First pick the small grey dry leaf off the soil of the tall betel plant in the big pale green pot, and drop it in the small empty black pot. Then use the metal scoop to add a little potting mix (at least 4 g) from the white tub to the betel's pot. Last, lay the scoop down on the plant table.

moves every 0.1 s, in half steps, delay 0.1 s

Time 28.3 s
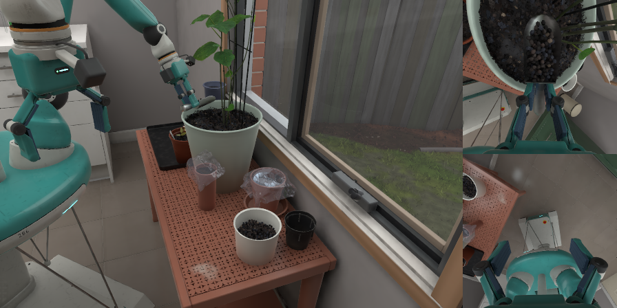C529 R444554353500600500442500419096e372500351 L472593495546586478572450452018e394495490

L504496502457496474500
L505494504454494470500
L506494507455492469500
L506494505455488469500
L506494505457486469500
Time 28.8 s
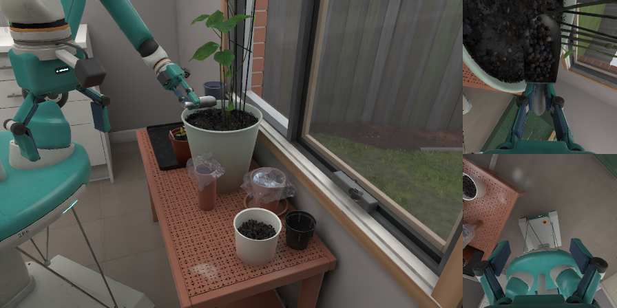C529 R444554353500600500442500419096e372500351 L473592496566557451557420482018e400500497

L506492507457486469500
L504490506458484468500
L504488506458482468500
L504484506459480468500
L504480506459480470500
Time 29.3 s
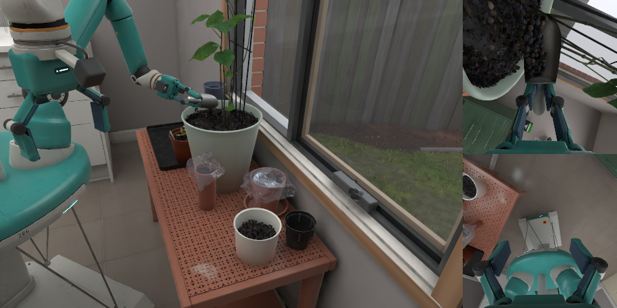C529 R444554353500600500442500419096e372500351 L474590498584514448530408524018e408512512

L505474504460480471500
L503474503462480472500
L500478504471482476500
L500484504481488485500
L501490503491494491500
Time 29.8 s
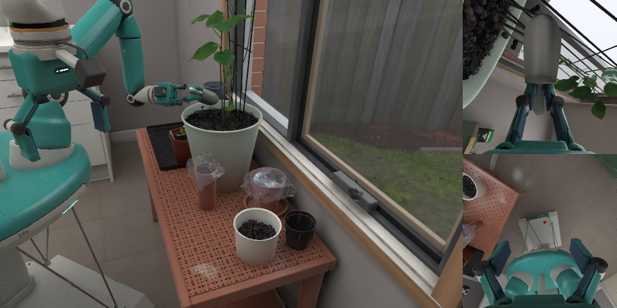C529 R444554353500600500442500419096e372500351 L475585500591479466502417555018e416525520

hold
L498498499498500499500
hold
hold
L500496500
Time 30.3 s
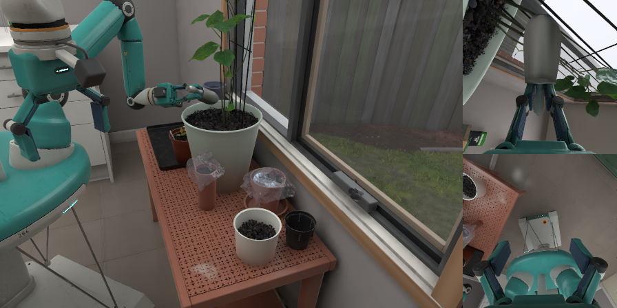C529 R444554353500600500442500419096e372500351 L475585500591476468499419558018e417527521

hold
hold
hold
hold
hold
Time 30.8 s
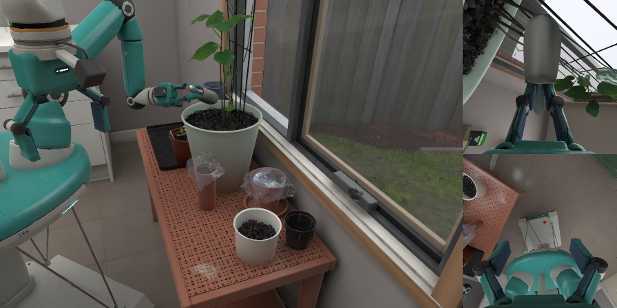C529 R444554353500600500442500419096e372500351 L475584500591476468499419558018e417527521

L499500497510504507500
L498502495520510514500
L496502494529514522500
L495504496538518528500
L495504496542520532500
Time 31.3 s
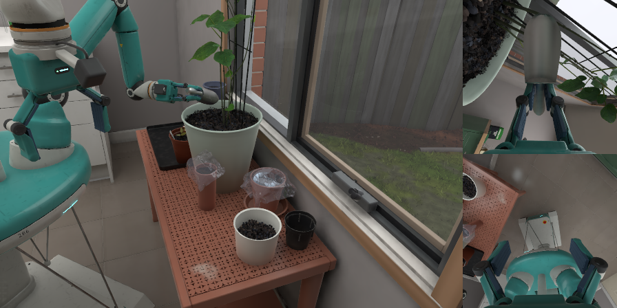C529 R444554353500600500442500419096e372500351 L475586498590493458514411544018e413520518

L494504493544520533500
L495504491544520533500
L493506492544522533500
L488506488542524532500
L481506478541524530500
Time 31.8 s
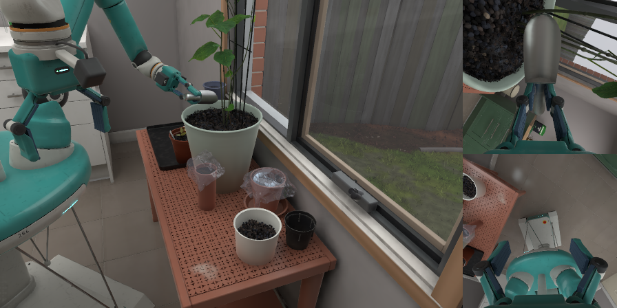C529 R444554353500600500442500419096e372500351 L473588497575540448547411500018e403504503

L466506454538530524500
L449506429530536520500
L440506414525540518500
L439506406523544517500
L444506402524546515500
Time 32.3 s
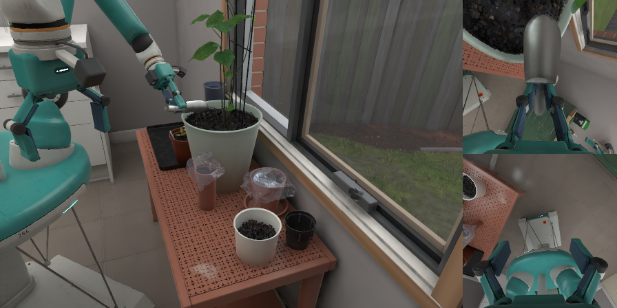C529 R444554353500600500442500419096e372500351 L462590480547569445556429458018e394495491

L448502402526548514500
L458496404527548512500
L469492409529548509500
L481492412529548504500
L491492414530548502500
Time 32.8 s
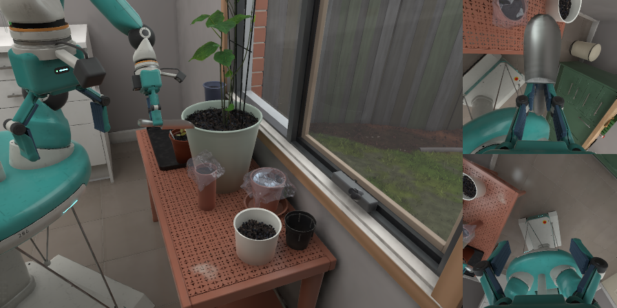C529 R444554353500600500442500419096e372500351 L451591454516587453536451421018e387493488

L501496419530548501500
L509502423529548498500
L517512424528548495500
L523524429529548494500
L533548438526544490500
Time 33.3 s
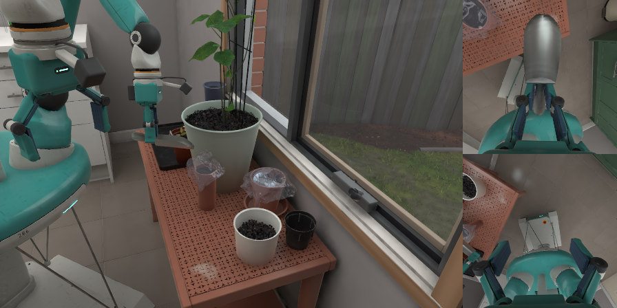C529 R444554353500600500442500419096e372500351 L453592433501597477494477403018e402495483

L540572446523540488500
L540586455518536489500
L541592464517532488500
L539596472512526488500
L538598475509524489500
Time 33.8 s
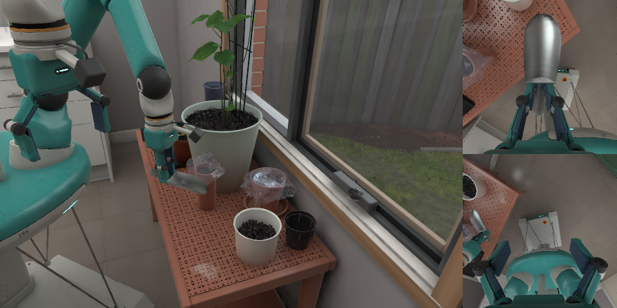C529 R444554353500600500442500419096e372500351 L464614420506600496460499408018e426504463

L539598478509522489500
L539598478509522489500
L539598478509522489500
L537598482509520489500
L532594484509516491500
